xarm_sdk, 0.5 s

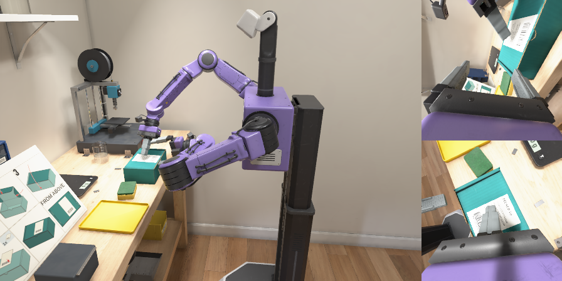R 575 -59 105, 15 56 -82, 97 -25 0, 0. L 485 22 146, 97 -8 -23, -23 -4 -97, 94. Base. Camera 121 1158 670, 11 -92 -37, -99 -12 -1
right.set_servo_cartesian([574.9, -58.9, 105.4, 179.9, -35.0, 75.5])
right.set_gripper_position(0)
left.set_servo_cartesian([484.8, 22.2, 145.7, -103.2, -3.5, -93.7])
left.set_gripper_position(850)
base.move(0.0, 0.0, 0.0)

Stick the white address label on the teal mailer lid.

right.set_servo_cartesian([573.5, -58.8, 83.8, 180.1, -35.0, 75.4])
left.set_servo_cartesian([491.1, 54.0, 155.4, -100.6, -2.5, -89.4])
